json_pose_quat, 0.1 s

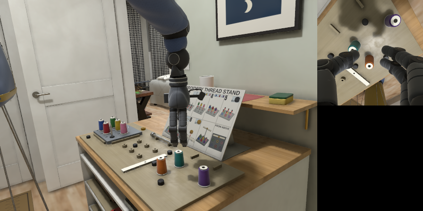R 698 -473 150, -1 1 -100, -60 -80 0, 46, tips 0 -35 177, 15 33 178, -15 34 178. Camera 344 -1099 422, 40 89 -21, 90 -42 -8
{"arm": {"position": [0.698, -0.473, 0.150], "rotation": [0.001, -0.949, 0.317, 0.008], "gripper": 0.046, "thumb": [0.000, -0.035, 0.177], "index": [0.015, 0.033, 0.178], "middle": [-0.015, 0.034, 0.178]}}

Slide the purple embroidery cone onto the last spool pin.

{"arm": {"position": [0.712, -0.525, 0.141], "rotation": [-0.001, -0.948, 0.317, 0.005], "thumb": [0.000, -0.035, 0.176], "index": [0.015, 0.034, 0.178]}}
